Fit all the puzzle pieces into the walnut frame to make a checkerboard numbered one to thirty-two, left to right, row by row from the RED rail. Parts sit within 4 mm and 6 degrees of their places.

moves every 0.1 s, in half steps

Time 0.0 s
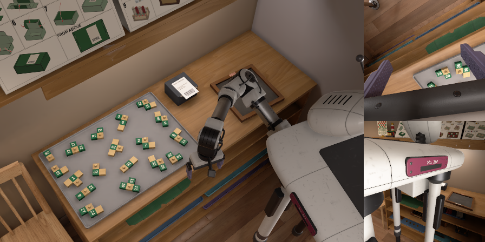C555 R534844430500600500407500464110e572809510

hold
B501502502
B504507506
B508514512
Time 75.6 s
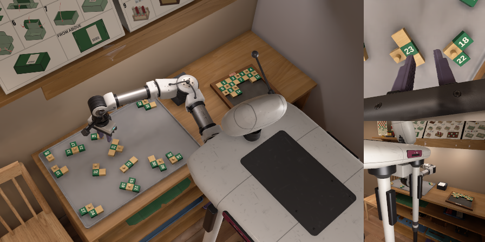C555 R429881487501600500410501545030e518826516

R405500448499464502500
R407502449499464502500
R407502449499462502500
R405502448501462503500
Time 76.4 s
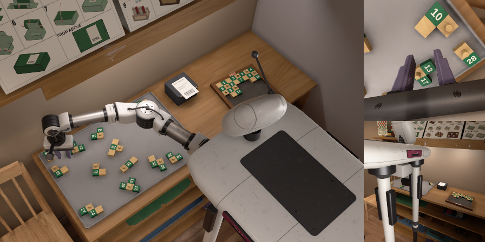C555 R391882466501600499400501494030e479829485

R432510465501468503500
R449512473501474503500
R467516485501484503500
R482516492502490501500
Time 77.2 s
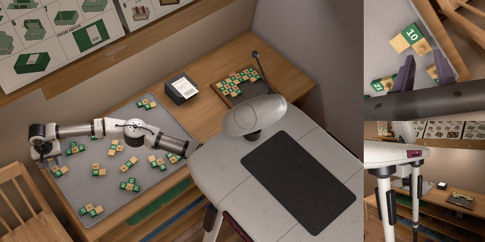C555 R379886459500600500404500472030e469832466

R506502496
R510506492
R507514494
R503522499
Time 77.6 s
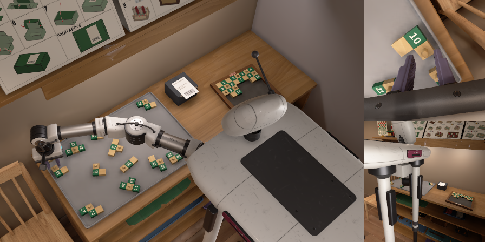C555 R380888458500600501404500473030e470833469

R500526500
R500522500
R501512498
R501504498
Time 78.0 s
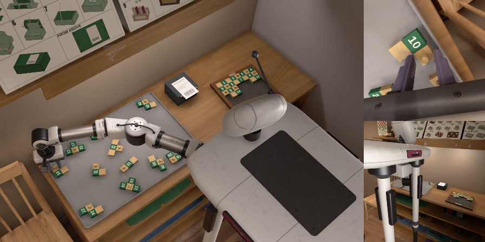C555 R380892458500600500404500473030e470835469

hold
R499500502500500500470
hold
hold
hold
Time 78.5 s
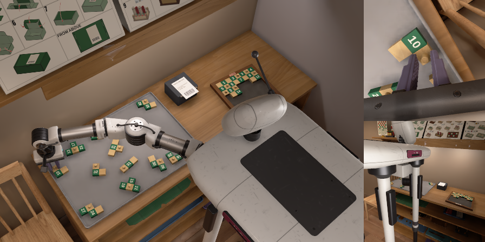C555 R380892458500600500404500473021e470835469

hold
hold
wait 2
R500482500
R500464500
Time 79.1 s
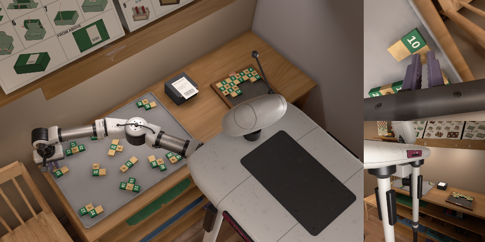C555 R380891458500600501404500473010e470834469

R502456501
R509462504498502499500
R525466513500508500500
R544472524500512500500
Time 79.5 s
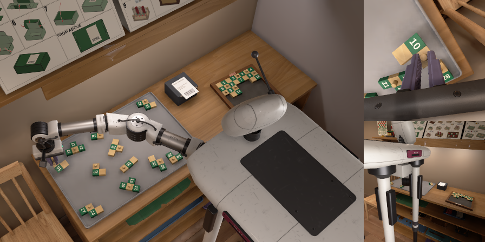C555 R382882459500600500403500475012e472830473

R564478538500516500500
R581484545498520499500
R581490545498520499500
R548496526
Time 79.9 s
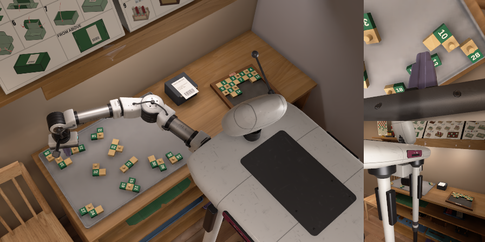C555 R398878468499600500401499488000e486827493

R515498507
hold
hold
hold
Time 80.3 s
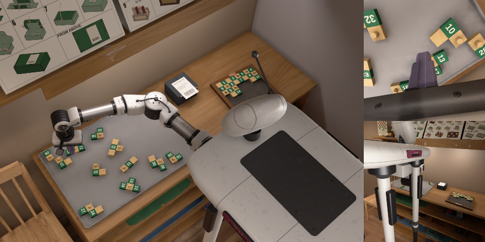C555 R399878469500600500401500489000e487826494

R489502500500496500530
R474506499500494500500
R453512501500488500500
R438516501500484500500
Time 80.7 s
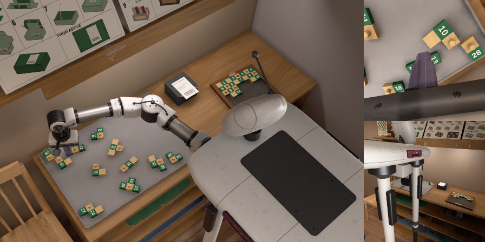C555 R394879469500600500401500484003e483827489

R439520499500484500500
R450522499502486501500
R467518500502492501500
R482514501502496501500
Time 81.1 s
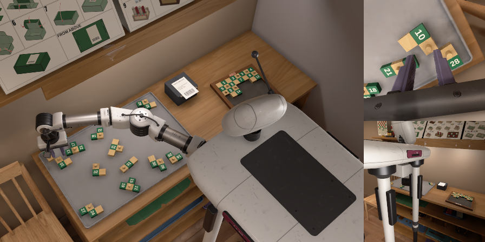C555 R383883469501600500403501475030e474830476

R491508500
hold
hold
hold
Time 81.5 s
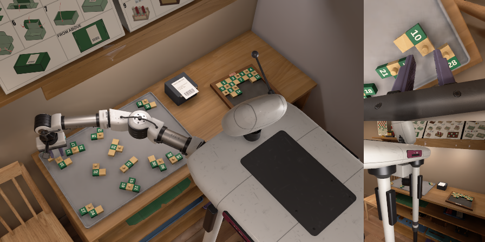C555 R382884469500600500403500474030e473831474

R500516500
R499532497499500502500
R499536497
R500530500
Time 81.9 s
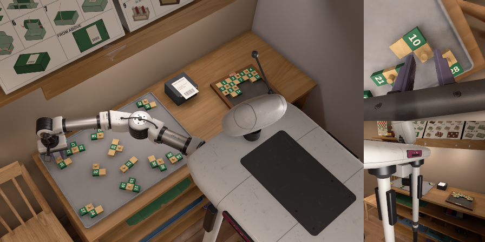C555 R382890468499600500403500474030e473834476

R502518501
hold
hold
R498500499498500499470
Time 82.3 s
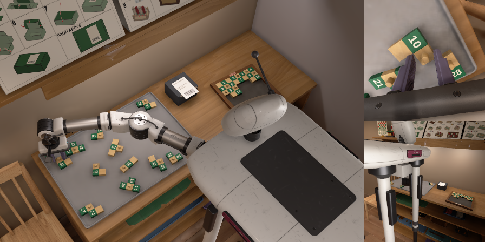C555 R382892469500600500403500474030e473835476

hold
R500500500
hold
hold
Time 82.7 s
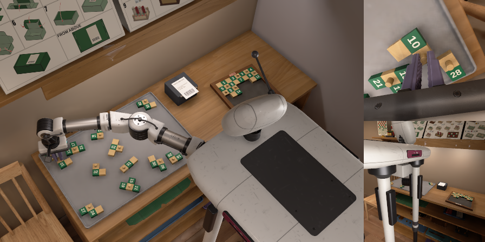C555 R382892469500600499403500474010e473835475

hold
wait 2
R500482500
R500464500
R502458501
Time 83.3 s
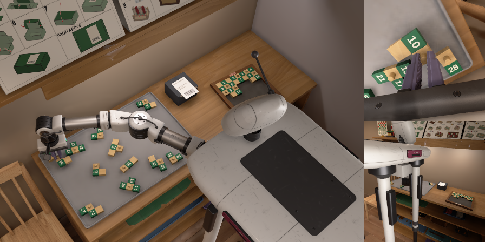C555 R382887469500600499403500474010e473833475

R509462504500502500500
R525466513500506500500
R542472523500512500500
R564478533500518500500
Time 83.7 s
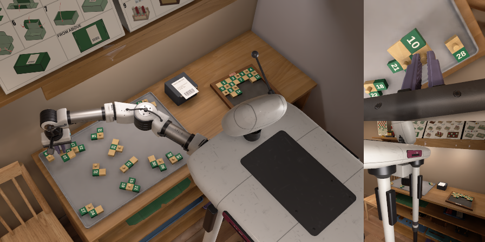C555 R389880472499600500402499480011e478829483

R580482541501520498500
R591488545499520497500
R596492550498520499500
R600494551498522499500
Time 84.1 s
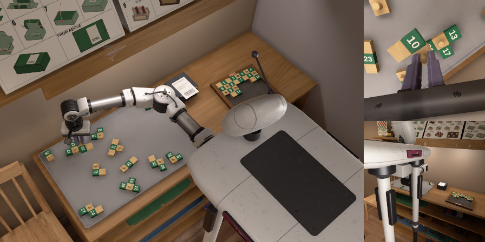C555 R409878483499600500400499495011e495826502

R600496551499522497500
R598498551499520497500
R598500551499520497500
R598500551498522499500
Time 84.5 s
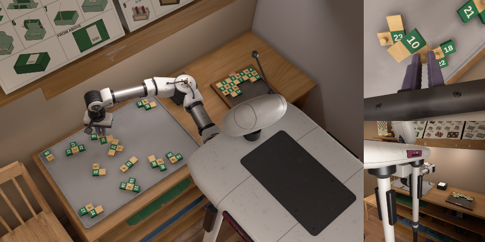C555 R430877494500600500401499511011e516824515

R598500551498522499500
R598500551501520498500
R596498550501520498500
R596496550498522499500e602504517
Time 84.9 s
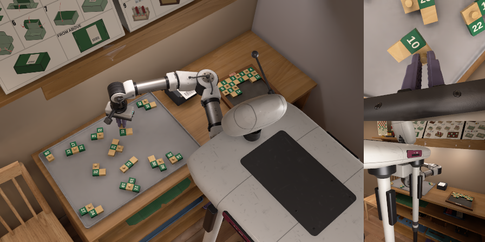C555 R451877505499600500404499527011e538823522

R598494551498522499500e603506511
R598494551500520500500
R596492550501520498500
R596488550501522498500
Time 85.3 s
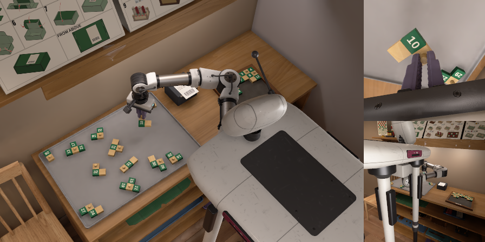C555 R469876515499600500408499540011e561824523

R598488551498522499500
R598486551498520499500
R596484550501520498500
R596484550501520498500
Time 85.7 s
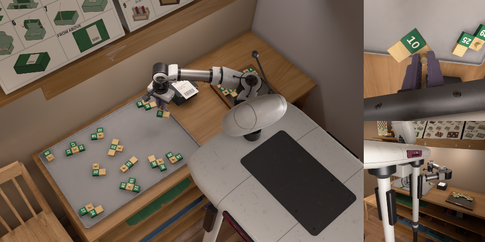C555 R493872528500600500417500555011e581823518

R596484550500520500500
R598484551500522500500
R598486551500522500500
R596490550501520498500
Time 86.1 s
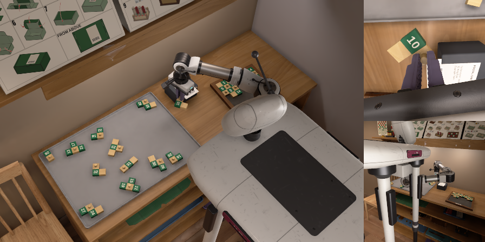C555 R514869539499600500427499568011e599823510

R596494550501520498500
R596496550500520500500
R598498551498522499500
R596502550498522499500
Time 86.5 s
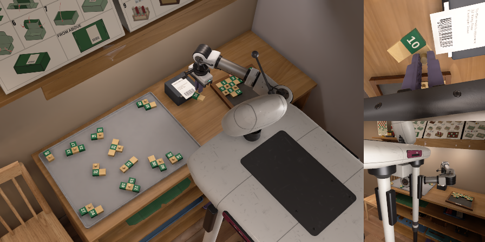C555 R533868549500600500437500577011e610824502

R595506552501520498500
R595512552503520499500
R596516550500520500500
R598518551500520500500
